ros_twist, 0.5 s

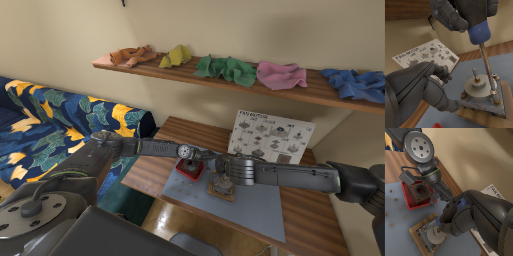R 405 4 245, -5 2 -100, 93 37 -4, 21, tips 12 21 104, 20 54 106, 5 55 105, -9 36 47, -18 35 43. L 478 29 138, -4 -46 -89, -63 70 -33, 49, tips 13 -8 104, 20 -70 106, 5 -70 105, -8 -34 55, -18 -33 50. Base. Camera 130 27 754, 66 23 -71, 33 -94 0

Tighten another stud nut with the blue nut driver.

right_twist: {linear: {x: -0.004, y: 0.001, z: 0.011}, angular: {x: -0.01, y: 0.01, z: 0.96}}
right_gripper: {position: 0.006}
right_thumb: {thumb_x: 0.000, thumb_y: 0.000, thumb_z: 0.000}
right_index: {index_x: 0.000, index_y: 0.000, index_z: 0.000}
right_middle: {middle_x: 0.000, middle_y: 0.000, middle_z: 0.000}
right_ring: {ring_x: 0.000, ring_y: 0.000, ring_z: 0.000}
right_little: {little_x: 0.000, little_y: 0.000, little_z: 0.000}
left_twist: {linear: {x: 0.000, y: 0.000, z: 0.000}, angular: {x: 0.00, y: 0.00, z: 0.00}}
left_gripper: {position: 0.050}
left_thumb: {thumb_x: 0.000, thumb_y: 0.000, thumb_z: 0.000}
left_index: {index_x: 0.000, index_y: 0.000, index_z: 0.000}
left_middle: {middle_x: 0.000, middle_y: 0.000, middle_z: 0.000}
left_ring: {ring_x: 0.000, ring_y: 0.000, ring_z: 0.000}
left_little: {little_x: 0.000, little_y: 0.000, little_z: 0.000}
cmd_vel: {linear: {x: 0.000, y: 0.000}, angular: {z: 0.000}}
